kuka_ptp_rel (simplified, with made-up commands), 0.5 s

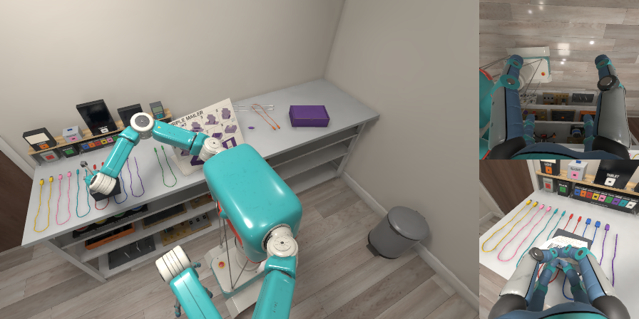R joints 112 63 -105 94 -119 101 72, 578 -436 172, 30 -79 -53, -79 9 -60, 0, tips 0 -6 122, 6 0 121, 0 6 122, -5 0 121. L joints 98 66 -59 121 114 -101 -56, 366 196 167, -1 1 -100, 73 68 0, 126, tips 0 73 123, 73 0 123, 0 -73 124, -73 0 123. Torso joints 297. Base. Camera 319 449 973, -34 -60 -73, -87 50 0

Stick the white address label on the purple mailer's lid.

R: PTP_REL {A1 1.35, A2 1.92, A3 0.95, A4 6.82, A5 -0.61, A6 -0.77, A7 -0.33}
L: PTP_REL {A1 0.00, A2 0.03, A3 0.02, A4 0.06, A5 0.02, A6 0.01, A7 0.03}
